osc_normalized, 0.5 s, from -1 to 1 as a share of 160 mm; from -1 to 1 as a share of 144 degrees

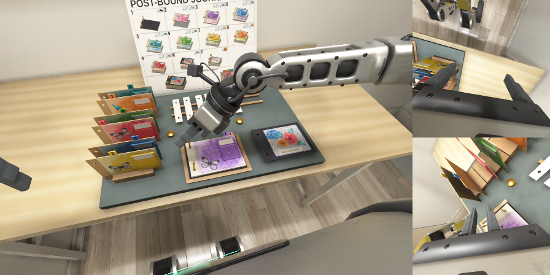R 369 -33 893, 1 67 -74, 78 -47 -42, 20. L 280 270 1000, 0 0 -100, 0 100 0, 110. Base. Head -15 54. Camera 110 -19 1251, 56 -15 -81, -26 -96 0

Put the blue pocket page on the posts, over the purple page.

[0.063, 0.133, 0.017, 0.142, -0.180, 0.106, 0.64, 0.000, 0.000, 0.000, 0.000, 0.000, 0.000, -1.00, 0.000, 0.000, 0.000, 0.000, 0.000]
